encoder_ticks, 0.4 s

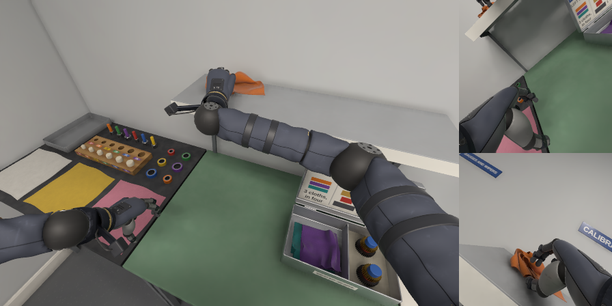R joints 78 6 -80 79 -13 -77 84, 733 33 439, 80 -9 -59, 59 -6 81, 28, tips 15 25 124, 24 68 126, 6 68 125, -10 40 66, -22 39 59. L joints 90 77 -124 132 26 -36 62, 415 243 173, 8 -4 -100, -90 43 -9, 71, tips 15 -4 124, 24 -90 125, 6 -90 125, -10 -40 66, -21 -39 59. Torso joints 804. Head 0 43. Camera 133 1 720, 73 0 -68, 0 -100 0
2939,2122,1141,2948,1905,1169,2999,28,15,25,124,24,68,126,6,68,125,-10,40,66,-22,39,59,3077,2925,635,3555,2338,1634,2755,71,15,-4,124,24,-90,125,6,-90,125,-10,-40,66,-21,-39,59,804,2048,2537

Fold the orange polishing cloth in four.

2942,2128,1121,2914,1874,1205,3036,28,15,25,124,24,69,125,6,68,125,-10,41,65,-21,39,59,3075,2924,635,3554,2336,1635,2756,71,15,-4,125,24,-90,125,6,-90,125,-10,-41,66,-21,-39,59,804,2048,2537
